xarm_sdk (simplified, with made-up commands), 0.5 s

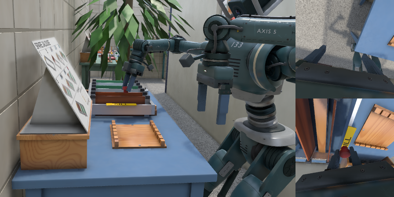R 460 -300 154, 31 16 -94, -44 90 1, 30. L 338 362 224, 0 1 -100, 0 -100 -1, 110. Base. Camera 651 1026 417, -21 -95 -22, -98 21 5
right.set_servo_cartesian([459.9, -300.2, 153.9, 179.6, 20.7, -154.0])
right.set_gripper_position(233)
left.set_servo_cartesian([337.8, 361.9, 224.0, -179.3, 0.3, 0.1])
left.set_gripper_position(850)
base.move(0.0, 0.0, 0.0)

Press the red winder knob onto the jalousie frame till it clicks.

right.set_servo_cartesian([460.2, -300.5, 153.7, 179.5, 20.2, -154.0])
right.set_gripper_position(0)
left.set_servo_cartesian([338.1, 361.8, 223.9, -179.4, 0.2, 0.1])
base.move(-3.9, 5.9, -2.8)
